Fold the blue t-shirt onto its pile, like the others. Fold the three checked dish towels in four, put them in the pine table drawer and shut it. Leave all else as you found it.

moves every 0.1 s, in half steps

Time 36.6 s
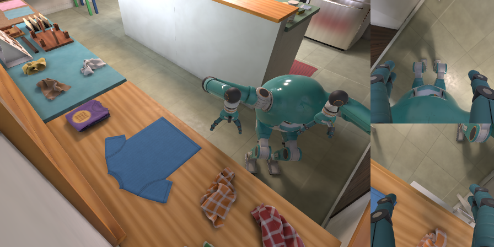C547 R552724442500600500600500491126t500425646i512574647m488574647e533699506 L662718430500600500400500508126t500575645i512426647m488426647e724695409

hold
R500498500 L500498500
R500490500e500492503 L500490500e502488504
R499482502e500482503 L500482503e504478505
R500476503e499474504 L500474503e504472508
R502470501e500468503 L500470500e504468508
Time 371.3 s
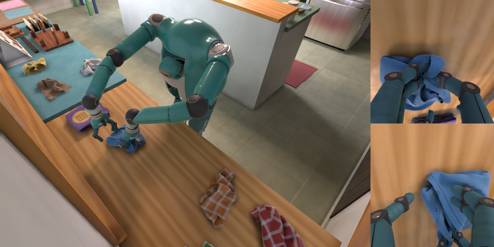C547 R393730441506600501566495575065t500458646i512540647m488540647e406660512 L426734424474596503431484429001t500508642i512489644m488490645e509651410

hold
hold
R500510500
R500520500
R501524499
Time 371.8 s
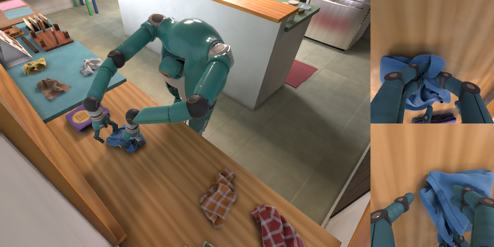C547 R393733441506600501566495575065t500458646i512540647m488540647e408661511 L426734424474596503431484429001t500508642i512489644m488490645e509651410

R501522499
R501522499
R500522500
R500522500
R501522499
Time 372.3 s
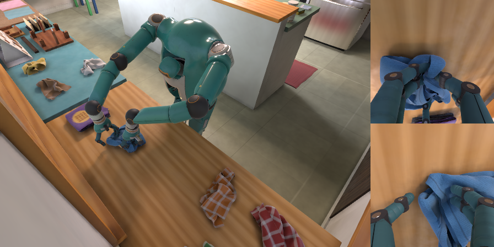C547 R393738441506600501566495575065t500458646i512540647m488540647e410664510 L426734424474596503431483429001t500508642i512489644m488490645e509651410

R501514499
hold
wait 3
R500504500i500501500
R500506500
R501508501
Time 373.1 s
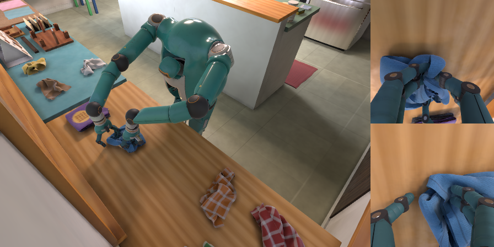C547 R393741440506600501566495575065t500458646i512541647m488541646e412665509 L426734424474596503431483429001t500508642i512489644m488490645e509651410

R501506501
R500506500
Rm500501500
R501506499
R500506500500500500500
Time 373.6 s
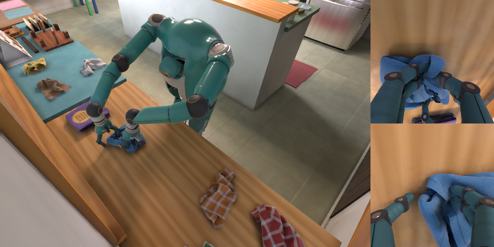C547 R393742441506600501566495575065t500458646i512541646m488541646e413666509 L426734424474596503431484429001t500508642i512489644m488490645e509651410

hold
Ri500500501
R500506500t500506499i500496500m500496500
R501506501t500503500m500497500
R501506501t500507499i500494500m500495500
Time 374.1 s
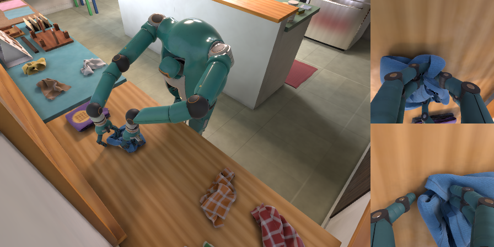C547 R394742441507600501566494575060t500462645i512539646m488539646e413666509 L426734424474596503431484429001t500508642i512489644m488490645e509651410

R501506501t500515497i500487499m500487498
R501506501t500502500i500499501m500498500
Rt500508499i500491500m500492499
R500506500t500512498i500487499m500489499
R501506501t500516496i500485498m500487498
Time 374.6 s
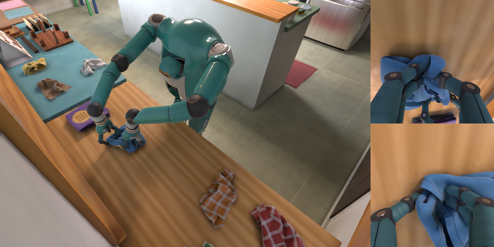C547 R394742441507600502566494575039t500474644i512531645m488529645e411666510 L426734424474596503431483429001t500508642i512489644m488490645e509651410

R500506503t500519494i500481496m500483496
Rt500512497i500487498m500488498
R499504501t500502500i500495500m500496500
R500504503t500490504i500504503m500504502
Rt500485505i500509504m500508503
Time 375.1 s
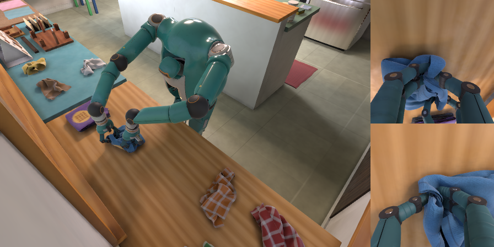C547 R395742442506600501566495575014t500486641i512517643m488518644e409666511 L426734424474596503431483429001t500508642i512489644m488490645e509651409

R502506504i500507504m500506503
Rt500494502i500507503m500505502
R503508506t500501501i500504502m500501501
Rt500509498i500497500m500495499
R503508506t500520493i500489497m500486496
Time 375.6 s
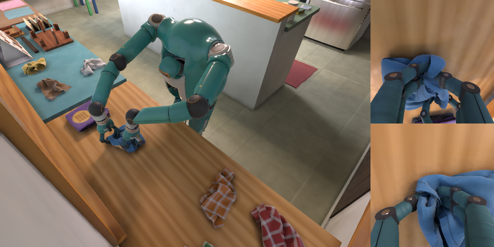C547 R395742443506600501566495575027t500476645i512518645m488521646e408666512 L426734424474596503431484429001t500508642i512489644m488490645e509651410

Rt500528487i500481493m500478492
R500506503t500523488i500481493m500480492
R501506501t500517492i500484495m500483494
R500506503
R500506503t500519490i500485494m500483493
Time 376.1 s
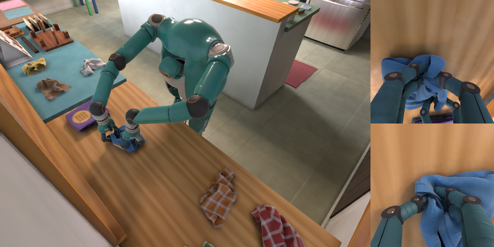C547 R396742443506600501566495575004t500490641i512510643m488512644e407667514 L426734424474596503431483429001t500508642i512489644m488490645e509651410

R502508504t500520490i500484494m500483493
Ri500484493
R502508504
Rt500521489i500484493m500482492
R503506506
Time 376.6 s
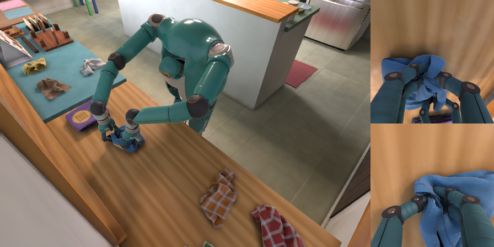C547 R396742444506600501566495575003t500490642i512509643m488511644e406667515 L426734424474596503431484429001t500508642i512489644m488490645e509651410

hold
R503508506
hold
hold
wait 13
R500500503 L500498500500500497500
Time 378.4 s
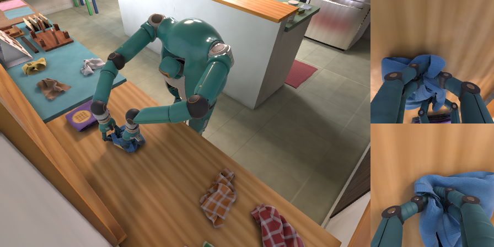C547 R397742444506600501566495575003t500490642i512509644m488511644e405667515 L426734424474596503431483429001t500508642i512489644m488490645e509651410

R502494504 L500496500498500496500
R502486504 L499492501497500494500
R502480504i500483492 L499490501498500493500
R503476503t500521488m500481492 L500488500498500493500
R503476503 L500488503498500493500
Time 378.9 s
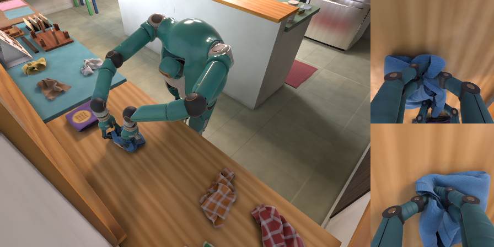C547 R397738445506600501566495575003t500490642i512510644m488511644e403665517 L426732424479598502430486430001t500508642i512489645m488490645e507649410

R503474503 L500486503498500493500
R504474504i500482492 L501482501498500493500
R503472506t500522488 L501480501498500493500
R505472507 L503482503500500494500
R506470505499500501500 L503480503500500494500
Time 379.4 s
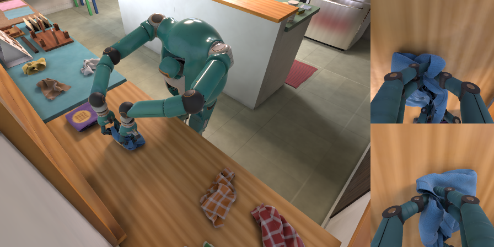C547 R398730447506600501566495575003t500490642i512509644m488511645e399661520 L426727425485599500430489430001t500508642i512489645m488490645e505646411

R506466505m500481491 L503476503
R507462507497500503500 L504470504498500496500
R509462508 L507468504
R510458510496500502500 L507462507500500497500
R510456510496500502500 L510460507501500496500
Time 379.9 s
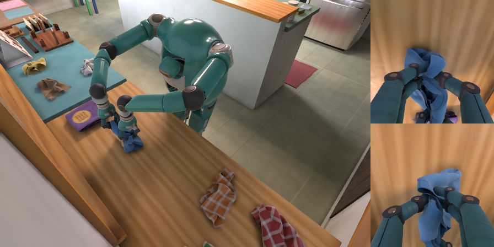C547 R401720448504600498566499575003t500490643i512509644m488511645e395656524 L428718426488599500429491430001t500508642i512489645m488490645e505640411

R510452512497500503500 L509456508498500496500
R512450514497500503500 L510454507498500496500
R513448512 L512450508
R512450511497502500500 L512452508500500497500
R507470507 L507470504
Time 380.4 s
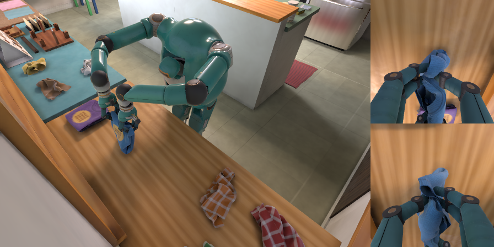C547 R404706451502600494567503574003t500489643i512509644m488511645e391649528 L431705428490600499429492430001t500508642i512489645m488490645e507633411

R502490504500500500500
hold
hold
hold
hold
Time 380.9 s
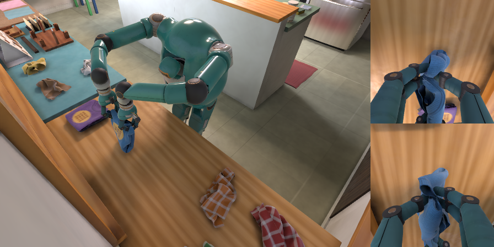C547 R404705452501600494567503574003t500489643i512509644m488511645e391648528 L431704428491600499429493430001t500508642i512489645m488490645e507632411

hold
hold
hold
hold
hold
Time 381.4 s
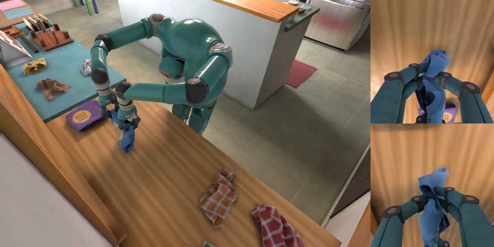C547 R404705452502600494567503574003t500489643i512509644m488511645e391648528 L431704428491600499429493430001t500508642i512489645m488490645e507632411

hold
hold
hold
hold
hold
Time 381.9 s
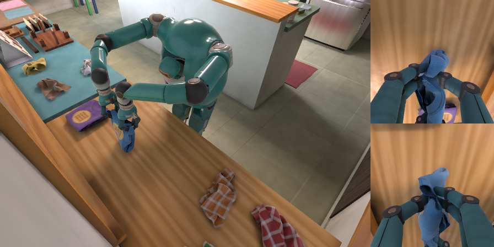C547 R404705452502600494567503574003t500489643i512509644m488511645e391648528 L431704428491600499429493430001t500508642i512489645m488490645e507632411

hold
hold
hold
hold
hold
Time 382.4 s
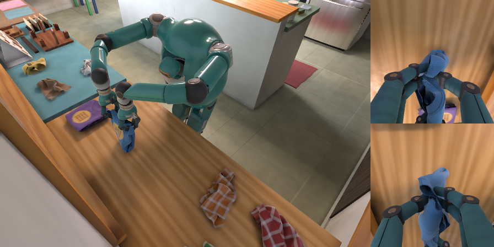C547 R404705452502600494567503574003t500489643i512509644m488511645e391648528 L431704428491600499429493430001t500508642i512489645m488490645e507632411

B499500500
B491501500
R500500500 B477503501
R506498503499500501500 B463504502
B451505503
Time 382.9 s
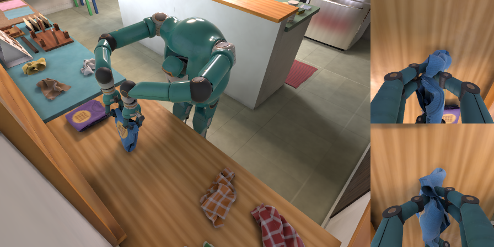C547 R411706456502600495567503575003t500489643i512509644m488511645e398648533 L438705432491600499429493430001t500508642i512489645m488490645e514633416

B444506503
B441506503
B443506502
B450506502
B460505502
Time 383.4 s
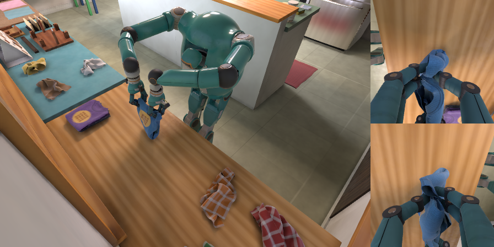C547 R437705474501600494566504575003t500489643i512509644m488511645e422648550 L464704451491600499430493429001t500508642i512489645m488490645e540632434

B473503502
B488501501
hold
hold
hold
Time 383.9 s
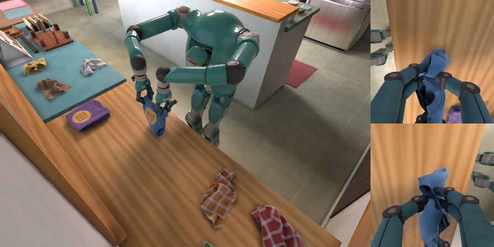C547 R442705478501600494566503575003t500489643i512509644m488511645e428648554 L470704455491600499430493429001t500508642i512489645m488490645e546633439

hold
hold
hold
hold
hold
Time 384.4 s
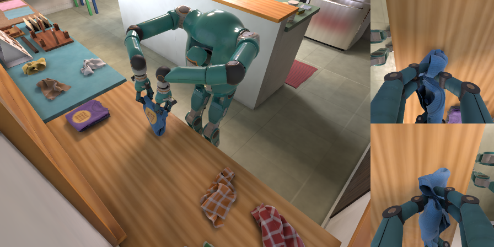C547 R442705478501600494565504575003t500489643i512509644m488511645e428648554 L470704455491600499430493429001t500508642i512489645m488490645e546632439

hold
hold
hold
hold
hold
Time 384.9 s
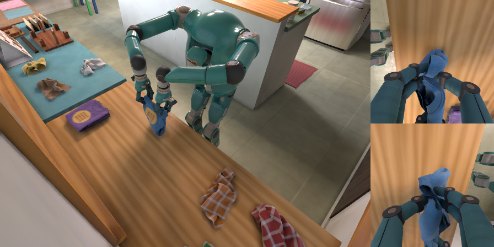C547 R443705478501600494565504575003t500489643i512509644m488511645e428648554 L470704455491600499430493429001t500508642i512489645m488490645e546632439

hold
hold
hold
hold
R499500501 L497500500
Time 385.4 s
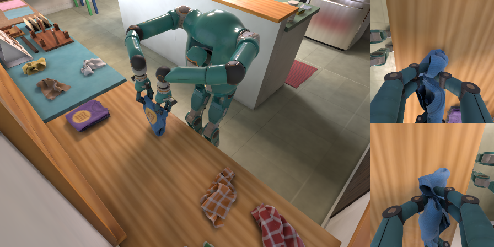C547 R443705478501600494565504576003t500489643i512509644m488511645e428648554 L470704455491600499430493429001t500508642i512489645m488490645e546632439

R492500509497504503500 L487504502
R483500517494506506500 L475506503500502500500
R482500522492508506500m500481491 L473508505
R485500519493508504500 L478510506500502500500
R490502513494508506500t500523487 L486514506
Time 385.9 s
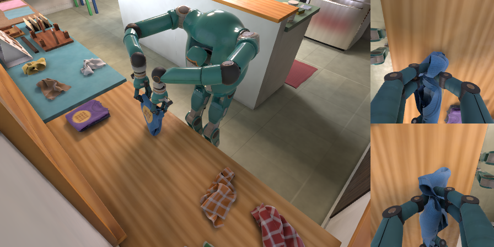C547 R439705482497599489569510572003t500489643i512509644m488510645e424648561 L464706456491600499429493430001t500508642i512489645m488490645e541634441

R495502509493506507500 L492516503
R500506508493504507500 L499518504
R506512508494502506500 L504520507
R513524512494500506500 L512524511
R519532518493500507500 L516528515
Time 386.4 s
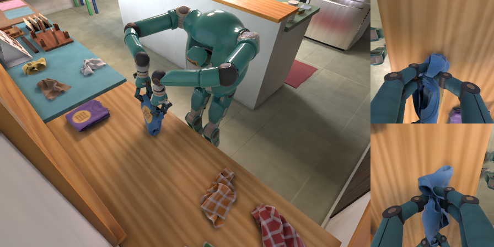C547 R440708484490598484570518569003t500489643i512509644m488510645e422650565 L465711458491600499429493430001t500508642i512489645m488490645e540637441

R523536522493502507500i500482492 L520532517
R523538522493502507500 L522532518
R525538524493500504500 L522532521500502500500
R525536524493500504500m500481491 L522530521
R525532524493500507500 L522528521
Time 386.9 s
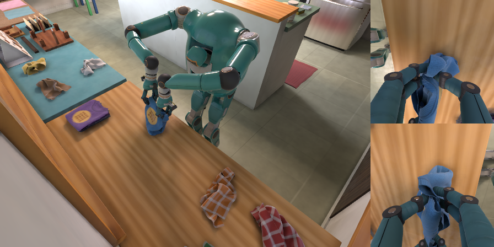C547 R446718491484596478570527567003t500489643i512508644m488510645e421655569 L470720463491600499429493430001t500508642i512489645m488490645e542640440

R526530522493500507500 L522528521
R525528524494500506500 L525528521
R526528525494500506500 L526528522
R527526526493500507500 L526528525
R527526526493500507500t500524486 L526528525501500499500
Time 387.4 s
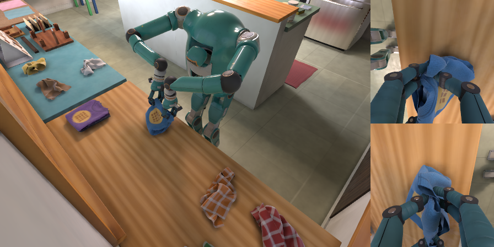C547 R453726497478593472567536565003t500489643i512508644m488510645e421661572 L477727469491600499429493430001t500508642i512489645m488490645e545644439

R527526526494502506500 L525526524
R526524525494502506500 L525526524
R525522524493500507500 L523524522
R523520522493500507500e506518500 L519522518
R522520521496500504500 L516520515e500504500
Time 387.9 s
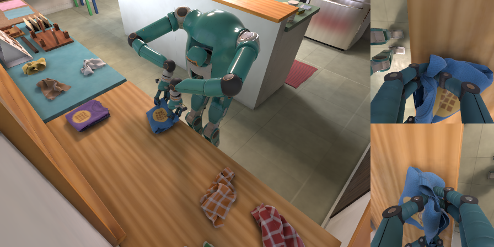C547 R459732503473590467565543562003t500489643i512508644m488510645e423668573 L482733474491600499429493430001t500508642i512489645m488490645e546648438

R519518518497500503500 L514516514
R517516517497500503500 L513514512
R514514514497500503500 L512514511
R509506508497500503500 L506508506
hold
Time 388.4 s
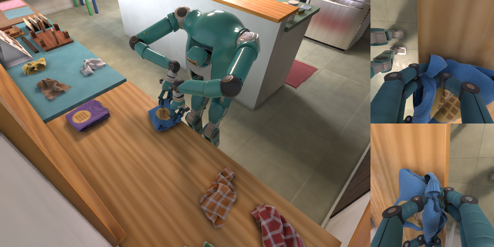C547 R464736507469588464564547561003t500489643i512508644m488510645e424672574 L486738478491600499429493430001t500508642i512489645m488490645e546649438

hold
hold
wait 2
E500508
E500528
E500549
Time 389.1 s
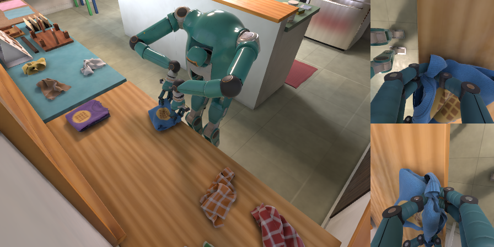C547 R464736507469588464564547561003t500489643i512508644m488510645e424672574 L486738478491600499429493430001t500508642i512489645m488490645e546649438

E500557
E500543
hold
hold
hold
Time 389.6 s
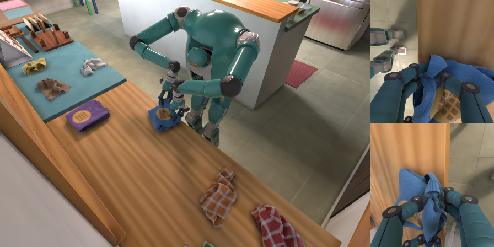C547 R464736507469588464564547561003t500489643i512508644m488510645e424672574 L486738478491600499429493430001t500508642i512489645m488490645e546649438

hold
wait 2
R494486494503500497500 L496482496
R488472489506500494500 L490464490
R484466485507500493500 L486456486
R483468483507500493500 L487460485
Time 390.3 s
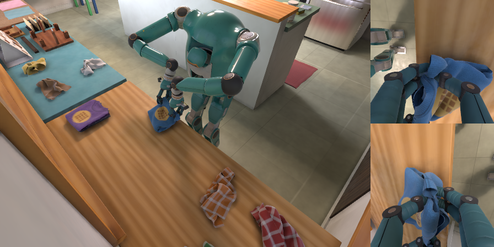C547 R462731505473590467565543562003t500489643i512508644m488510645e423668573 L484732476491600499429493430001t500508642i512489645m488490645e546646438

R481468482506500494500 L484458485
R478466479506500494500 L481456482
R477466478507500493500 L480456481
R475466476507500493500e494464494 L477456481
R470464474504500496500 L474454478
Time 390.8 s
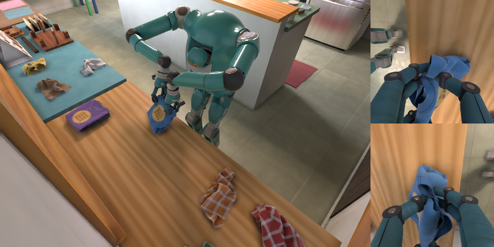C547 R456722500478594473568534565003t500489643i512508644m488510645e421660572 L479720471492600499429493430001t500508642i512489645m488490645e546639438

R465460467503500497500 L471448472
R458460460503500497500 L464444468
R452456454503500497500 L458442463
R449456454503500497500 L457442461
R451458453503500497500 L455442463499500501500
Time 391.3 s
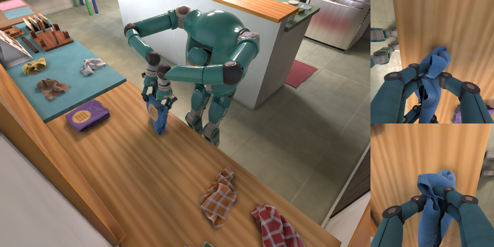C547 R444711489481595475569530566003t500489643i512508644m488510645e421652569 L469705462492600500429494430001t500508642i512489645m488490645e543633440

R454462456503500497500 L458448466
R458468460503498497500 L464456468
R465478467503500497500 L471468475
R474486475503500497500i500482491 L481480482
R483496483 L488496489
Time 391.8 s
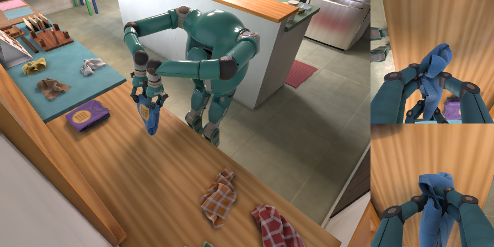C547 R434703479485596479570526567003t500489643i512508645m488510645e423648563 L460694455491600499429493430001t500508642i512489645m488490645e539630443

R490508490 L493510493
R493518493 L497522497
R494526494 L497530497
R496528496 L497532497
R499528499 L500534500
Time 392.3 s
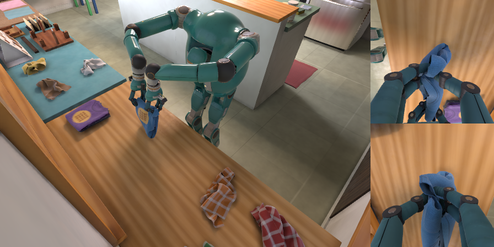C547 R432707477485597479569526567003t500489643i512508645m488510645e424650562 L459699453491600499429493430001t500508642i512489645m488490645e537633443

R503528503497500503500 L506534506e501508499
R507528507494500506500 L513536512
R513528512494502506500 L523536519
R520530517494502506500 L532542530
R525530521494500506500 L538544536
